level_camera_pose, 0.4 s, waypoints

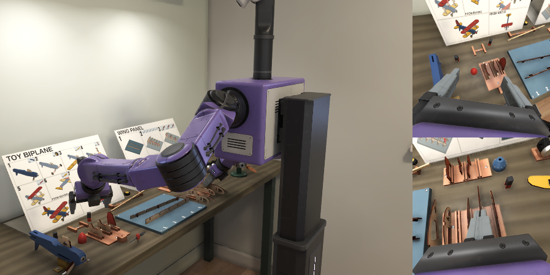R 6 587 1623, -53 77 36, 57 0 82, 2. L -367 481 1115, -30 76 57, 89 0 46, 94. Base. Camera 628, 0 22 97, 100 -1 0
R502647656447577536557500582002 L408620529470576557589500546094 B500500500

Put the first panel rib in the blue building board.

R502637657446577535555500584000
